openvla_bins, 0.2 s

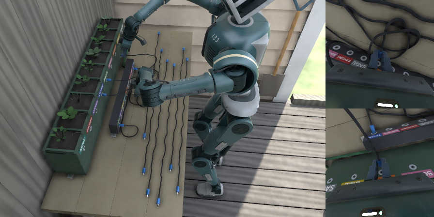R -214 -304 1580, -29 59 76, -10 77 -63, 12. L -140 -80 1520, -28 42 86, -9 88 -46, 12. Base. Camera 1961, -1 -65 -76

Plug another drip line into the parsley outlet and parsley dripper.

123 127 129 128 128 128 1 123 128 127 126 134 127 0 128 128 128
